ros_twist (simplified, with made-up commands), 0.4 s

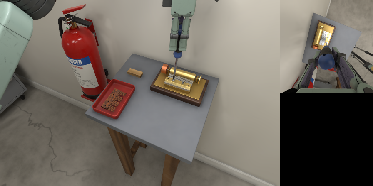R 560 -458 230, 0 0 -100, -100 7 0, 32. Base. Camera 116 -397 547, 62 8 -78, 7 -100 -5

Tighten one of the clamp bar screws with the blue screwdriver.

twist: {linear: {x: -0.003, y: -0.006, z: 0.001}, angular: {x: 0.00, y: 0.00, z: 2.24}}
gripper: {position: 0.023}
cmd_vel: {linear: {x: 0.000, y: 0.000}, angular: {z: 0.000}}
